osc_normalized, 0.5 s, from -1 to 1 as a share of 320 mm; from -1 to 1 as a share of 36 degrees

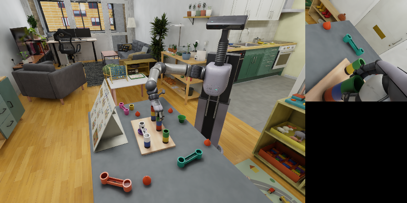R 535 -222 113, 0 5 -100, 62 78 4, 27, tips 13 18 105, 20 57 105, 5 59 105, -8 36 47. Base. Camera 1173 123 636, -74 -46 -49, -52 85 0

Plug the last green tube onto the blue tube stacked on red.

[-0.004, -0.018, 0.086, 0.001, 0.000, -0.035, -0.22, -0.002, -0.045, 0.001, 0.002, 0.046, 0.001, 0.000, 0.039, 0.002, 0.000, -0.004, 0.014, 0.000, 0.000, 0.000]
